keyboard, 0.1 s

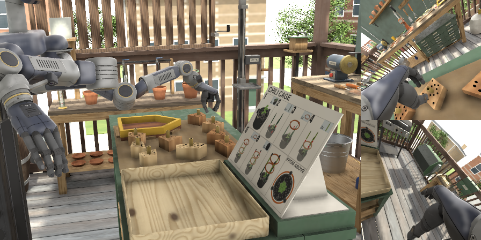R -299 311 791, 3 100 -3, 75 -5 -66, 96, tips 15 -12 123, 21 106 124, 4 106 125, -13 107 122, -28 104 102. L 129 438 1741, 6 100 3, -92 7 -38, 24, tips 15 -27 125, 24 -67 125, 6 -66 125, -10 -40 66, -21 -39 59. Base. Camera 559, -1 27 96, 100 3 0

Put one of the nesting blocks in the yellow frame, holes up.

L> d2 f1 x1
